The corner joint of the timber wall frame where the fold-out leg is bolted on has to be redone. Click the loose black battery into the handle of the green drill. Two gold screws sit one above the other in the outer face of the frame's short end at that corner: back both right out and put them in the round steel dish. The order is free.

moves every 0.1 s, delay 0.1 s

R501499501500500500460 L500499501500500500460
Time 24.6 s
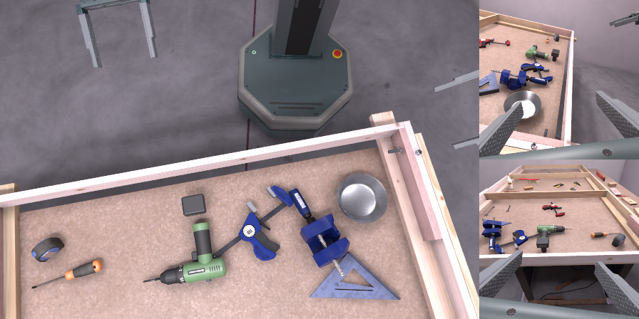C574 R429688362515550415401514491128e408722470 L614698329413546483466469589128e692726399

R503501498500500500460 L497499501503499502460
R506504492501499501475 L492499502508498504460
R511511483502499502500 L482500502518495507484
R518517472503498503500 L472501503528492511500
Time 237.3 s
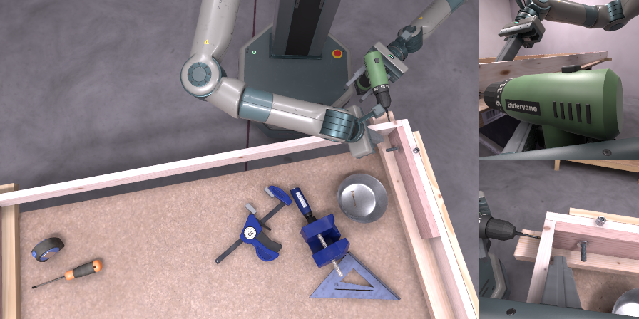C574 R597751335566574512518499402000e473703360 L584759376428505431431491572051e689745485

hold
L499497494
L498496494502504502500
R499499508 L498496494
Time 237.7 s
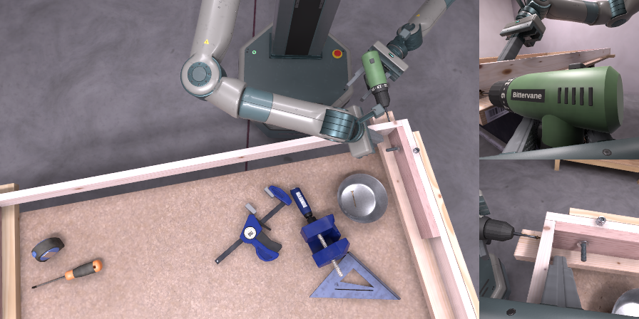C574 R597751335566574512519499402000e474703360 L585760377430506429429493570051e684747491

L498496493502505502500
L498495492
L498496491503505502500
hold
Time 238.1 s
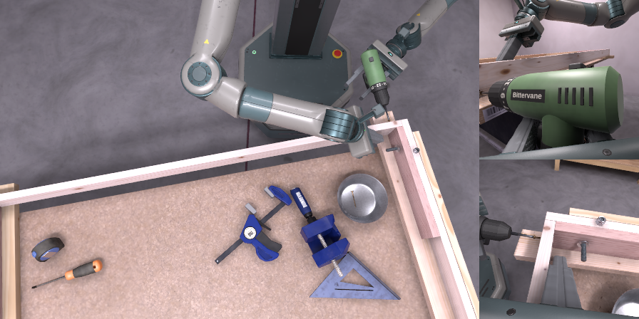C574 R597751335566574512518499402000e474703360 L584760378429506430429493570051e687746489

hold
hold
L500496487
hold
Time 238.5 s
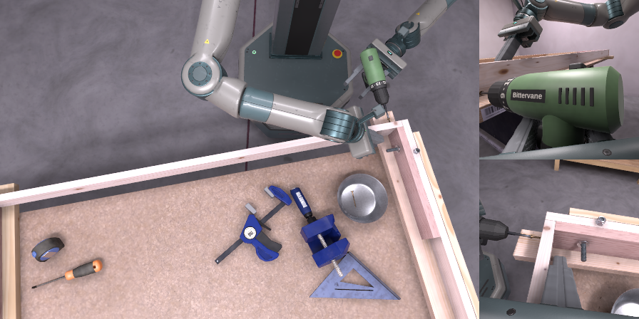C574 R597751335566574512518499402000e474703360 L584760379429505429429493570052e687745489

hold
hold
hold
L502497491
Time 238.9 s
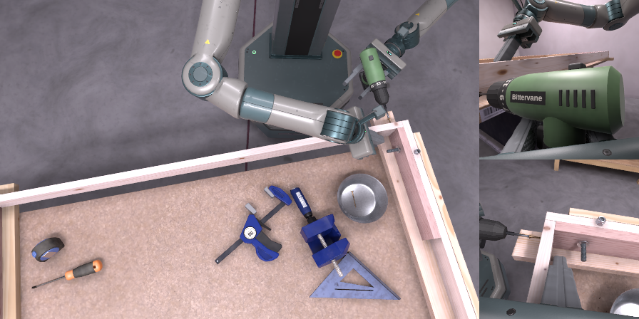C574 R597751334566574512518499402000e474703360 L583760379429504429429492570053e688745488

L501498493503506499500
R497499511 L500498496
L499498498502506500490
L499497497502505500490
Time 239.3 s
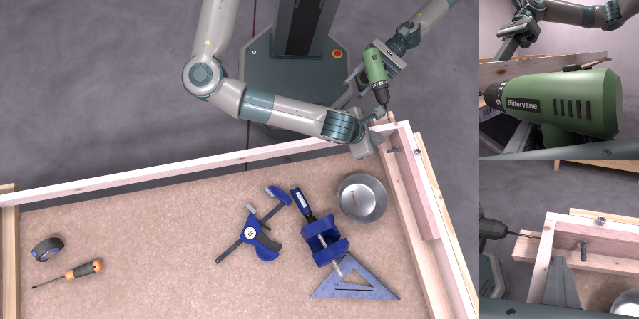C574 R597751334566574512518500402000e474703360 L583760379428505431430491571050e690744487

L499498497502505499490
hold
hold
hold
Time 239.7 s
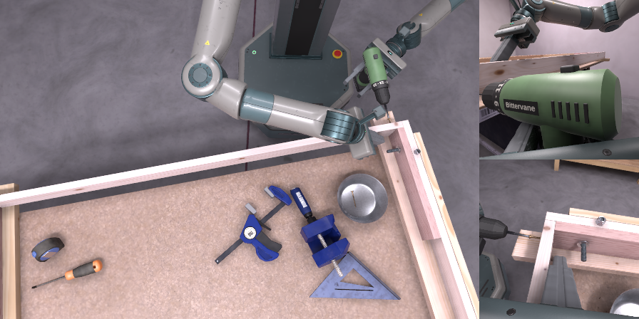C574 R597751334566574512518500402000e474703360 L583759380427505431431490572048e692743485

hold
hold
hold
hold
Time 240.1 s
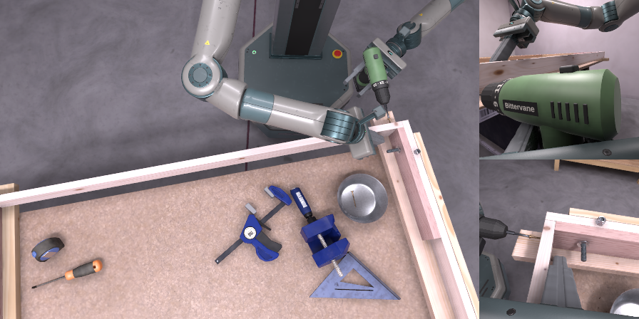C574 R597751334566574512518500402000e474703360 L583759380427505432432490572048e692743485

L502499494501504499510
R497499510 L502499494501504499508
L502500494501505499500
R498499508 L503499496
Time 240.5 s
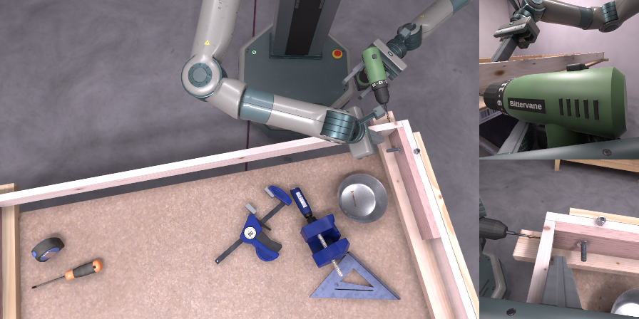C574 R597751335566574512518500402000e474703360 L583759379426505433433491573060e695741480

hold
L502499495502503499500
L502499495502503499507
hold
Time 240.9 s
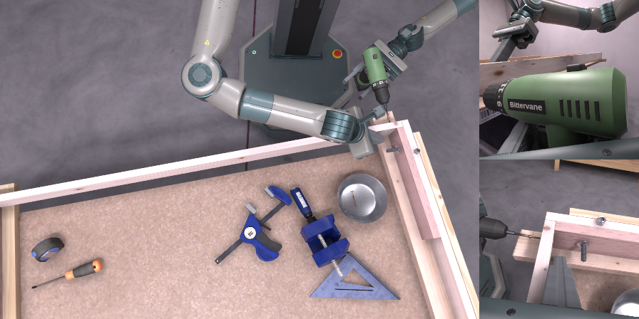C574 R597751335566574512518500402000e474703360 L583759379425504434434491574059e699739474

hold
hold
hold
hold
hold
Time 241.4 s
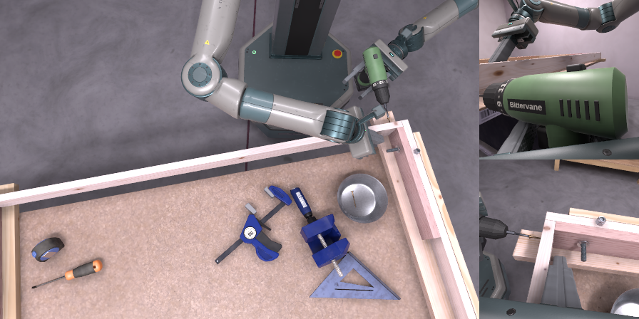C574 R597751335566574512518499402000e474703360 L583759379425504434434491575059e700738473

hold
R498499507
R499499505
R499499503 L501499495
R499497500 L501499496
R500492498
R500483497 L501500496502502499500
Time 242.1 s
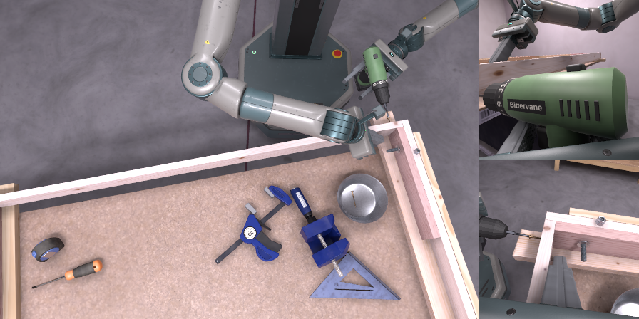C574 R597751335566574512518500402000e474703360 L583759379425504434434491575059e700738473

R500472497500503500500
R500464498501504501524 L501500496
R502464502503509503500
R504471505505515506500
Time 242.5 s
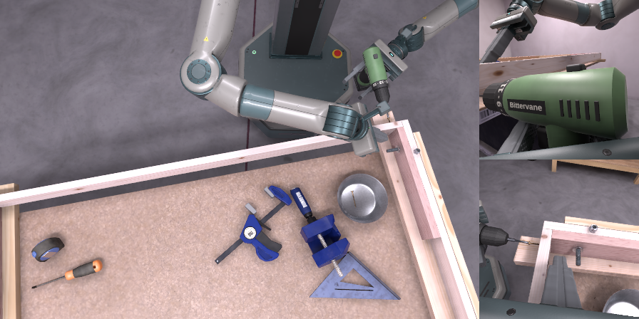C574 R597743334566574510516500401000e474698359 L583759379425504434434491575059e700738473

R507481512508522508500
R507488515510528510500
R507498514512532511500
R507500513512533512500
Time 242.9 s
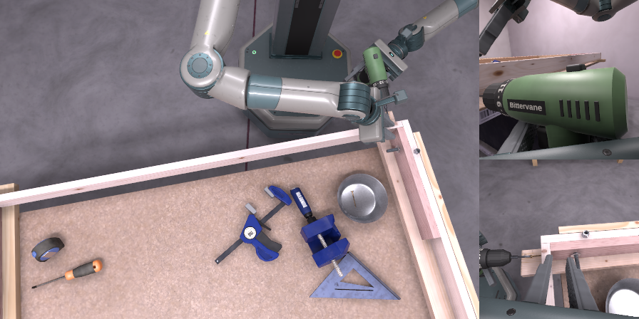C574 R599735336560580501492508401024e476689356 L583759379425504434434490575059e700738473

R507501513512534512500
R507500514512533512500
R507501514512534512500
R506499514512533512500
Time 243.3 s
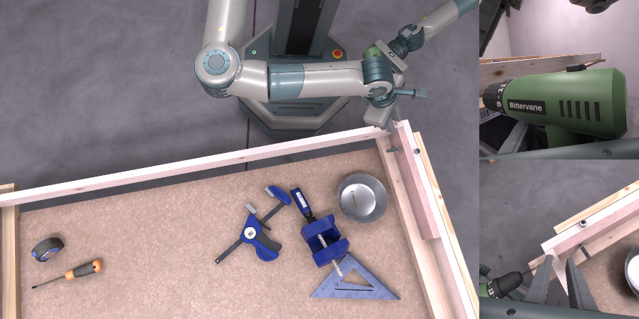C574 R602736341547588492452518414024e486682353 L583759379425504434434491575059e700738473

R506500516512533512500
R505499516512533512500e543483498
R506500517511533512500e542484499 Le500500500
R506501516511532512500
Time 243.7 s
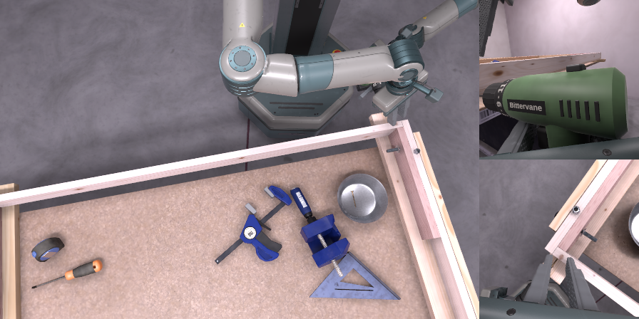C574 R604736346530595490420519443024e500677351 L583759379425504434434491575059e700738473

R505507515510528510500
R504513511508522508500
R502523506505514505500
R500530502502507503500
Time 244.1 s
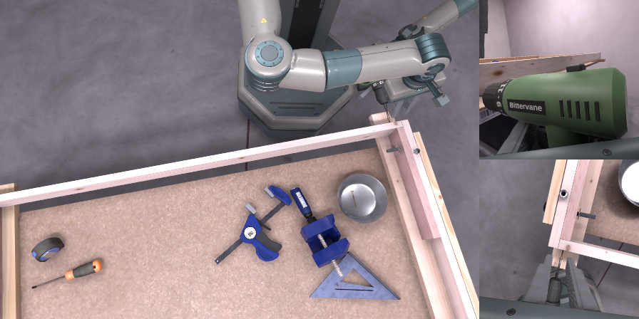C574 R607738351514599495404513477024e512674352 L583759380425504434434491575059e700738473

R500530500
R500523499
R499514500500500500500
hold
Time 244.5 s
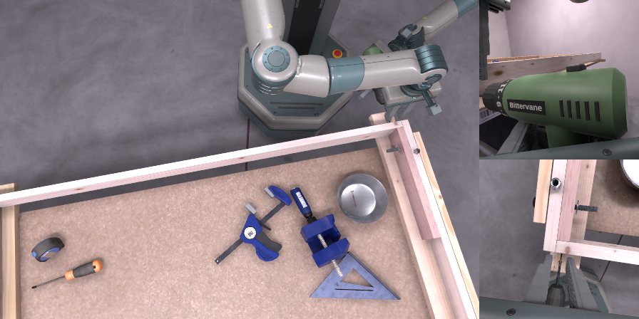C574 R607748351511599496402510483024e515680352 L583759379425504434434491575059e700738473

R499501500
hold
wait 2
R500502500500500500490
R500505500
